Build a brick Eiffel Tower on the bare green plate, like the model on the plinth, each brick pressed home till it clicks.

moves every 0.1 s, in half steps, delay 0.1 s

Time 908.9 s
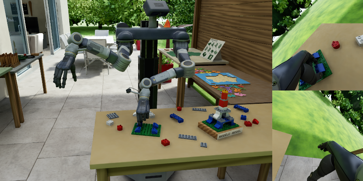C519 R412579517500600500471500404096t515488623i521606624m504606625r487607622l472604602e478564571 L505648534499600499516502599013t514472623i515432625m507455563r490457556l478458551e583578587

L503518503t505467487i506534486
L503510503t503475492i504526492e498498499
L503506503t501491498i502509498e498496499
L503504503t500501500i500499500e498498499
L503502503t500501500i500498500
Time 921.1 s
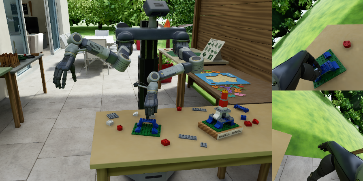C519 R412580516500600500470500404096t515488623i521606624m504606625r487607622l472604602e478564571 L517637532500600496517504598000t515460623i517447624m506456571r490460563l479461556e595570586

L501510503t499504502i499495502m500500502r500500502l500500502
L501516503
L503522503i499496501m500500502r500500501l500500501
L504526501t501503501
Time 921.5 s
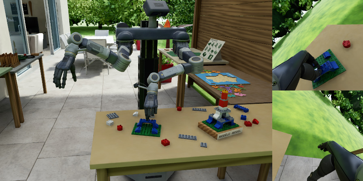C519 R412579517500600500470500404096t515488623i521606624m504606625r487607622l472604602e478564571 L516638532499600495517505598000t514461624i516445625m506457573r490460565l479461559e595571586

L504532501t501504501i499496501m500500501
L504538501t502504501i499496501
Lt502505501
L506536500t504505502
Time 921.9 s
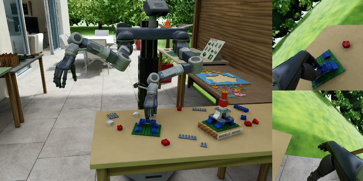C519 R412579517500600500470500404096t515488623i521606624m504606625r487607622l472604602e478564571 L516638532499600495517505598000t512461623i516442626m506456574r490460566l479461559e594572586

L509524499i500501500
L508512501503498499500t506506503
L506498500504500499500e501492498
L503486503508500501500t504511502i500497500e499482496
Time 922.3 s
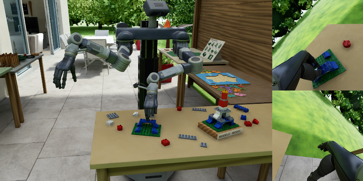C519 R412580516500600500470500404096t515488623i521606624m504606625r487607622l472604602e477564571 L516638532500600497517502599000t516463625i516442626m506457574r490460566l479461559e594571586

L501478504t503520500i499488499e499488497
L501474504500500500500t499518499i499482500e501490498
Lt497511499
Lt497504499
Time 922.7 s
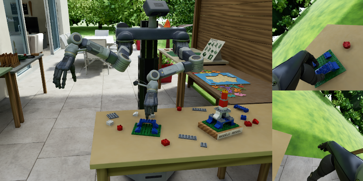C519 R412580516500600500470500404096t515488623i521606624m504606625r487607622l472604602e478564571 L516634532500600500517500599026t517483625i515427626m506457574r490460566l479461559e595568585

hold
hold
hold
hold
L520494509500492500500
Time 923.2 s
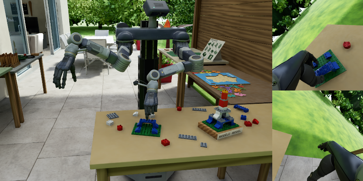C519 R412580516500600500470500404096t515488623i521606624m504606625r487607622l472604602e478564571 L516634532500600500517500599028t515483624i515424626m506457574r490460566l479461559e595568585

L541490516500484500500
L562486524500478500500
L578486532500472500500e553494512
L589492538500466500500e558494516
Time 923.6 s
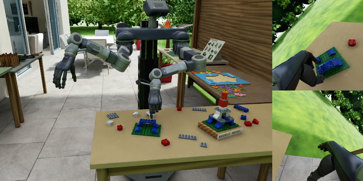C519 R412580516500600500470500404096t515488623i521606624m504606625r487607622l472604602e478564571 L524633535500600500507500600028t515483624i515424626m506457574r490460566l479461559e601568586

L592500539500464500500e558500521
L594504540502464501500e559504525
L595502538503464499500
L595502538501464498500
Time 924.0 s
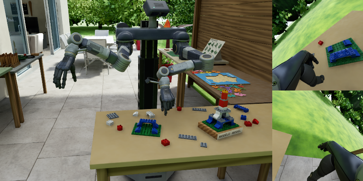C519 R412580516500600500470500404096t515488623i521606624m504606625r487607622l472604602e478564571 L546632543499600500477500597028t515483624i515424626m506457574r490460566l479461559e617568593

L594502540501464498500e556508534
L594502540501464498500e553502536
L595502538500462500500e552504539
L593502537502462501500e551502541
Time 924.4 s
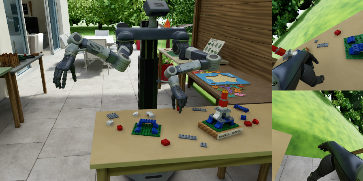C519 R412580516500600500470500404096t515488623i521606624m504606625r487607622l472604602e478564571 L567632551500600499451501587028t515483624i515424626m506457574r490460566l479461559e629570601

L592502539503464499500e548504544
L594502540501464498500e549502549
L594502540500464500500e547504555
L593502537500464500500e544502556
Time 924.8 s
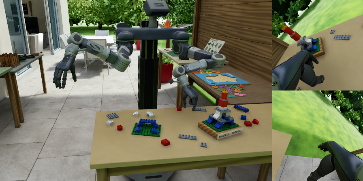C519 R412580516500600500470500404096t515488623i521606624m504606625r487607622l472604602e478564571 L585633558500600500432500573028t515483624i515424626m506457574r490460566l479461559e638570609

L593502537501464498500e540502556
L593500537501464498500e535500557
L593500537500464500500e534498561
L594502540500464500500e531498564
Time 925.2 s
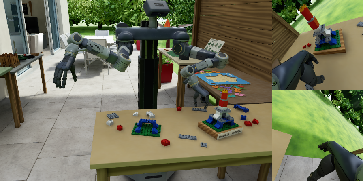C519 R412580516500600500470500404096t515488623i521606624m504606625r487607622l472604602e478564571 L605633566500600500414500551028t515483624i515424626m506457574r490460566l479461559e647570622

L592502539500464500500e527496562
L593500537501464498500e522496559
L593500537501464498500e518498557
L593502537500464500500e514498556
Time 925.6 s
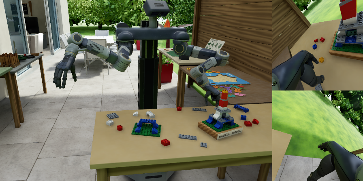C519 R412579516500600500470500404096t515488623i521606624m504606625r487607622l472604602e478564571 L626634574500600500403500526028t515483624i515424626m506457574r490460566l479461559e654570636

L593502537500464500500e511496553
L593500537500464500500e508498549
L592500539500464500500e506498544
L592502539501464498500e504498537
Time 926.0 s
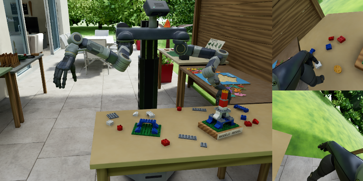C519 R412580516500600500470500404096t515488623i521606624m504606625r487607622l472604602e478564571 L649634582499600500400499495028t515483624i515424626m506457574r490460566l479461559e657569652

L592500539501464498500e501500528
L590500538500464500500e500500523
L591502536500464500500e500498517
L585504534501466498500e500500511
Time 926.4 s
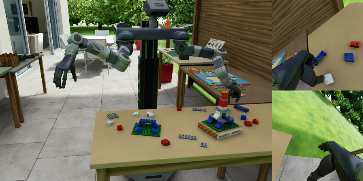C519 R412580516500600500470500404096t515488623i521606624m504606625r487607622l472604602e478564571 L670635590499600500405500468028t515483624i515424626m506457574r490460566l479461559e657568658

L575506533501470498500e500502506
L555514524500478500500
L533522514500488500500
L513520507501494498500
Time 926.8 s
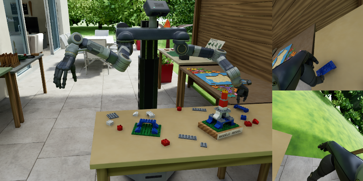C519 R412579516500600500470500404096t515488623i521606624m504606625r487607622l472604602e478564571 L685638596499600500413499450028t515483624i515424626m506457574r490460566l479461559e657570659

L501510503
hold
L497500501
hold
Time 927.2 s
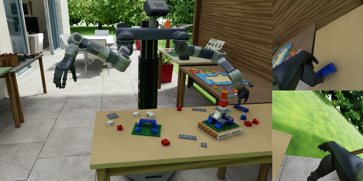C519 R412580516500600500470500404096t515488623i521606624m504606625r487607622l472604602e478564571 L686640596500600501414500449028t515483624i515424626m506457574r490460566l479461559e657571659

hold
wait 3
L496500501
hold
hold
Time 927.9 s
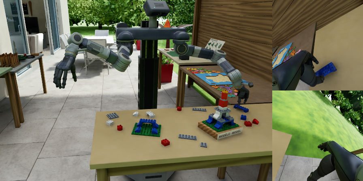C519 R412580516500600500470500404096t515488623i521606624m504606625r487607622l472604602e478564571 L685640596500600501414501449028t515483624i515424626m506457574r490460566l479461559e657571659

hold
L497510497
L494522492
L494526494
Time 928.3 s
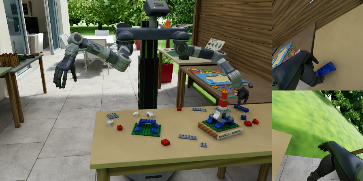C519 R412579516500600500470500404096t515488623i521606624m504606625r487607622l472604602e478564571 L685643595500600501414500449028t515483624i515424626m506457574r490460566l479461559e656573657

L498526499t500495500i500505500
L499522502498502499500t500488500i500506500
L499514504i500507500e499504497
L499506504500500500500t500496500i500507500e500498494
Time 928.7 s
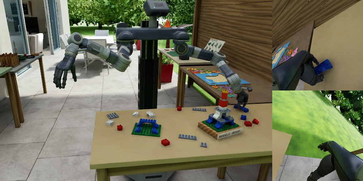C519 R412579516500600500470500404096t515488623i521606624m504606625r487607622l472604602e478564571 L684648595500600500414500450016t515474624i515429626m506457574r490460566l479461559e656575657

L499502502i500503500
Lt500496499i501507498m500500499r500500499l500500499
Lt501489497i502511497m500500497r500500497l500500497
Lt501485496i502514496l501500497
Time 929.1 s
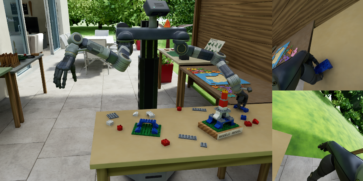C519 R412580516500600500470500404096t515488623i521606624m504606625r487607622l472604602e478564571 L684648595500600500414500449016t515475624i515432626m506457573r490460565l479461559e656575656

Lm500500497r500500497
Li501514496m500500497r500500497l501499498
Lm500500497l501499498
L499496502m500500497r500500497l500500498
L499478502m500500497r500500497l500500498
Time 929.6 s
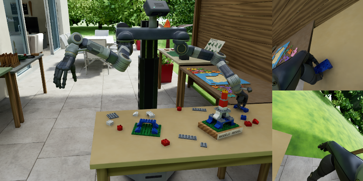C519 R412580516500600500470500404096t515488623i521606624m504606625r487607622l472604602e478564571 L684648595500600500414500449014t515473624i515432625m506457569r490460561l479460555e656575657

L496458499500502500500
L477446492500508500500m500500497r500499497l500499498
L453446482500516500500e507472498
L430462469500526500500e505480487
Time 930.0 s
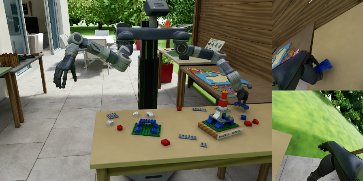C519 R412579516500600500470500404096t515488623i521606624m504606625r487607622l472604602e478564571 L681639594500600500412500453014t515473624i515432625m506456565r490459558l479460553e657570657

L412482461500534500500m500499498r499499499l500499499e500494475
L403494455500536500500e499500468
L403494457500536500500e497502461
L405494458500536500500r500498499e496504458
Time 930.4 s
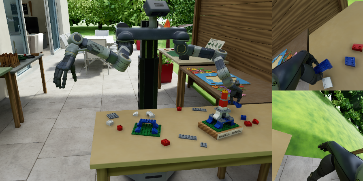C519 R412579516500600500470500404096t515488623i521606624m504606625r487607622l472604602e478564571 L662636585501600500403501476015t515473624i515432625m506456563r490458557l478459551e657569651

L405494458499536502500e493504453
L405494456499536502500e491500446
L405494456500536500500e489498441
L405494458500538500500e482502436
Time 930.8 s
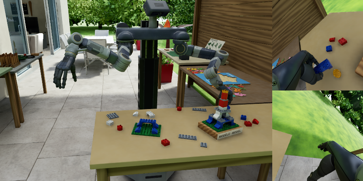C519 R412580516500600500470500404096t515488623i521606624m504606625r487607622l472604602e478564571 L644635576500600500400500500015t515473624i515432625m506455563r490457556l478459551e655570643

L405494458500538500500e480504438
L406494459499536502500e476502436
L405492458499536502500e471498432
L405492456500536500500e468500434
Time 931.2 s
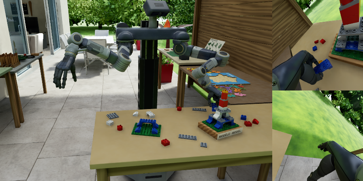C519 R412580516500600500470500404096t515488623i521606624m504606625r487607622l472604602e478564571 L621633566500600500405500531015t515473624i515432625m506455563r490457556l478459551e649570626

L405494456500536500500e464500434
L406496459499536502500e459498437
L406494459497536501500e457496440
L407494457498536499500e456500444
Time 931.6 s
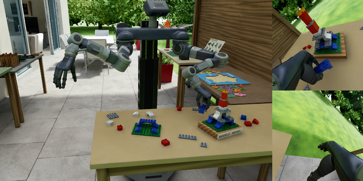C519 R412580516500600500470500404096t515488623i521606624m504606625r487607622l472604602e478564571 L600632556500600501417500556015t515473624i515432625m506455563r490457556l478459551e641569612

L407494457500536500500e452496445
L405494458499536502500e450494449
L406494459499536502500e447492452
L406494459500536500500
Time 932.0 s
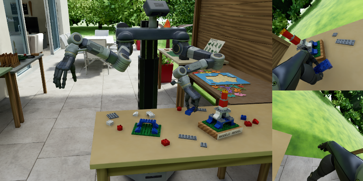C519 R412580516500600500470500404096t515488623i521606624m504606625r487607622l472604602e478564571 L579631547500600500436500576015t515473624i515432625m506455563r490457556l478459551e629568600

L406492459500536500500
L406494459499536502500e445496464
L406494459497538501500e445494468
L407494457497538501500e439492468
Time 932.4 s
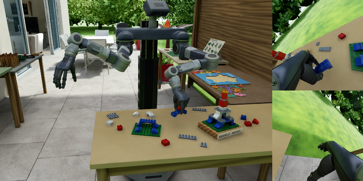C519 R412580516500600500470500404096t515488623i521606624m504606625r487607622l472604602e478564571 L558630537500600501459500591015t515473624i515432625m506455563r490457556l478459551e617567592

L407494457499536502500
L408492459499536502500
L408494459497536501500e435500479
L409498457497536501500e430500482
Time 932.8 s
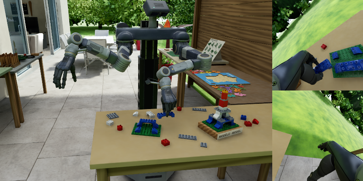C519 R412580516500600500470500404096t515488623i521606624m504606625r487607622l472604602e478564571 L537629528500600501486499599015t515473624i515432625m506455563r490457556l478459551e602566587

L409502457499536502500e425502484
L416512462500532500500e425510491
L429520467497528501500e430516494
L456530480497518501500
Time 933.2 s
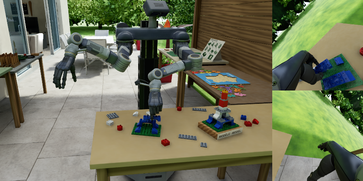C519 R412580516500600500470500404096t515488623i521606624m504606625r487607622l472604602e478564571 L519630519501600501509499600015t515473624i515432625m506455563r490457556l478459551e590567584

L486536493
L502528501499502502500
L504512501
L504504501
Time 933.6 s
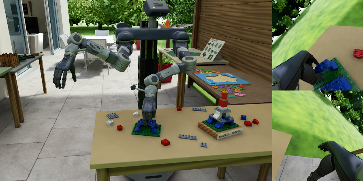C519 R412580516500600500470500404096t515488623i521606624m504606625r487607622l472604602e478564571 L513637517500600500518500598015t515473624i515432625m506455563r490457556l478459551e584571585

hold
hold
hold
hold
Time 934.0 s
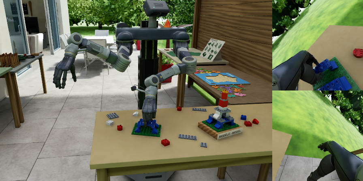C519 R412580516500600500470500404096t515488623i521606624m504606625r487607622l472604602e478564571 L513638516500600500517500598015t515473624i515432625m506455563r490457556l478459551e584571585

hold
hold
L505498504
Lt500486496
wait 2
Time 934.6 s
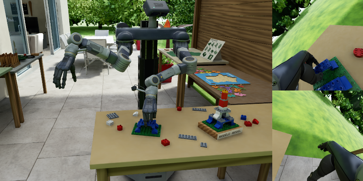C519 R412580516500600500470500404096t515488623i521606624m504606625r487607622l472604602e478564571 L514638517500600500517500598015t515473624i515432625m506455563r490457556l478459551e584571585

L504506501
L504512501500502500500
L504514501
L501510503
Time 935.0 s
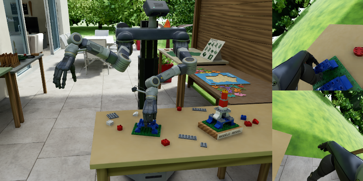C519 R412580516500600500470500404096t515488623i521606624m504606625r487607622l472604602e478564571 L514640516500600500518500598015t514473624i515432625m506455563r490457556l478459551e584572585

L501506504
L500502506
L501504504
hold
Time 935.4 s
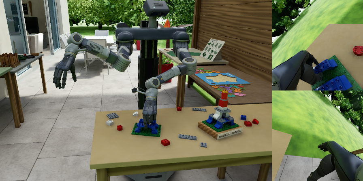C519 R412580516500600500470500404096t515488623i521606624m504606625r487607622l472604602e478564571 L514641517500600500518500598015t514473624i515432625m506455563r490457556l478459551e584573585

hold
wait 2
L501496503
L501490503
L502490501
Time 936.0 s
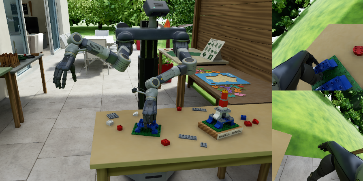C519 R412580516500600500470500404096t515488623i521606624m504606625r487607622l472604602e478564571 L514641517500600500518500598015t514474624i515432625m506455563r490457556l478459551e584572585

L504492501
L503494503
hold
hold
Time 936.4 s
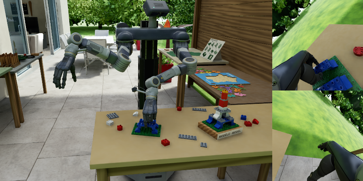C519 R412580516500600500470500404096t515488623i521606624m504606625r487607622l472604602e478564571 L514639517500600500518500598015t514474624i515432625m506455563r490457556l478459551e584572585

hold
Lt502485496i502513497
hold
hold
L502498501500498500500
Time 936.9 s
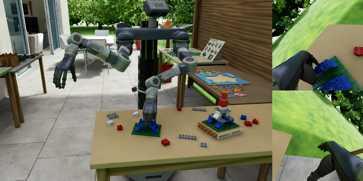C519 R412580516500600500470500404096t515488623i521606624m504606625r487607622l472604602e478564571 L514639517500600500518500598015t515473624i515432625m506455563r490457556l478459551e584572585

L500500500500494500500
L499504502
L501508504
L501506503
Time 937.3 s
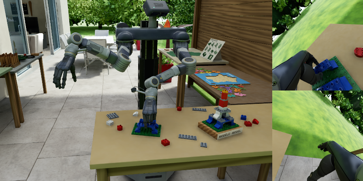C519 R412580516500600500470500404096t515488623i521606624m504606625r487607622l472604602e478564571 L514640516500600500516500599015t515473624i515432625m506455563r490457556l478459551e583573585

L501502504
L500498506
L500500506
L501500503
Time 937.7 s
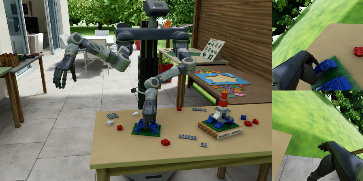C519 R412580516500600500470500404096t515488623i521606624m504606625r487607622l472604602e478564571 L513641517500600500516500599015t515473624i515432625m506455563r490457556l478459551e583573586

L502500501
L503500499
L504502499e496496499
L504502501
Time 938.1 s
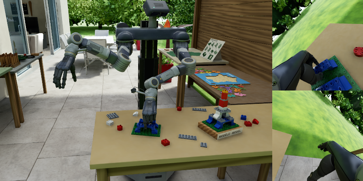C519 R412580516500600500470500404096t515488623i521606624m504606625r487607622l472604602e478564571 L513641516500600500516500599015t515473624i515432625m506455563r490457556l478459551e583572585

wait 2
Lt501493499i501507499
L502498501t500499500i500500501
Lt500502500i500498500
L503496503t500502500i500497500
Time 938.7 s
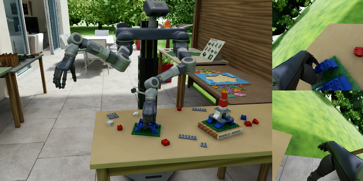C519 R412580516500600500470500404096t515488623i521606624m504606625r487607622l472604602e478564571 L513641516500600500516500599017t515475624i515430626m506455563r490457556l478459551e583572585

L503486503t500503500i500497499
L502476501t500496501i500502500m500501512r500503510l501502508
L500474500t500489501i500501500
L501478503498502499500t500488500i501500500
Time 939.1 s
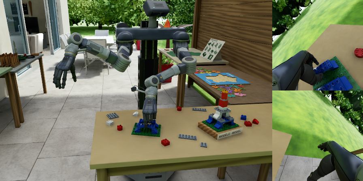C519 R412580516500600500470500404096t515488623i521606624m504606625r487607622l472604602e478564571 L514637516500600500516500599014t515472625i515430626m507457572r490460563l479461557e583571585

L501486503497502501500t501492498i501511498m500499502
L501496503496500501500t503479491i504528491m500500498r500500498l500500499
L501502504496500501500t500499500i500506500m499500500r500500501l500500501
L501502504496500501500t500504501i500499501m500500501r500500501
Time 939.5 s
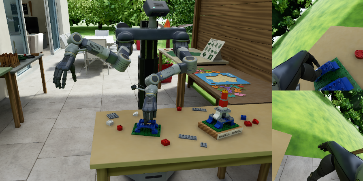C519 R412580516500600500470500404096t515488623i521606624m504606625r487607622l472604602e478564571 L513636516500600498516502599000t516458621i517446622m506457573r490460565l479461559e585570585

Lt500501500i500498501m500500497r500500497l500500498
L503500503497500501500t499503501i499498501m500500501r500500501l501500500
L503502503i499500501m500500501r500500501
Li499499502l500500502
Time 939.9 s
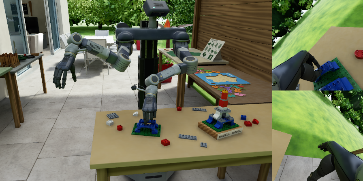C519 R412580516500600500470500404096t515488623i521606624m504606625r487607622l472604602e478564571 L514637516499600496516504599000t515463623i516440625m506457574r490460566l479461559e585571585

L502502501i500502501
L501506503t501487496i502512496m500500499r500500499l500500499
L501510503t501500500i500502499m499500500r500500499l501500500
L501514503t501495499i501506498m500500499l500500499
